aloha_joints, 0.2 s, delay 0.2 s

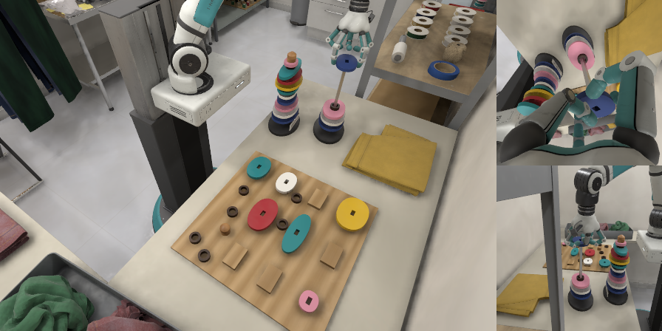R joints -47 24 88 -11 74 120, 462 372 299, 7 -19 -98, 35 -91 20, 91, tips 0 28 100, 26 -8 108, 40 53 146, -41 52 146, -26 -8 108. Torso joints 690. Base. Camera 719 -626 842, -37 54 -76, 83 56 0
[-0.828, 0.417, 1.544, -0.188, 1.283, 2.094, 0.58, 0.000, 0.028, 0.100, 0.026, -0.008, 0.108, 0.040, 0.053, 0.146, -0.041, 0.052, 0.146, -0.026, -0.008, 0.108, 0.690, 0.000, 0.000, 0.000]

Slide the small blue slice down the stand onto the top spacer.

[-0.827, 0.441, 1.574, -0.191, 1.231, 2.105, 0.48, 0.000, 0.028, 0.100, 0.025, -0.008, 0.109, 0.027, 0.051, 0.146, -0.028, 0.049, 0.146, -0.025, -0.008, 0.109, 0.690, 0.000, 0.000, 0.000]
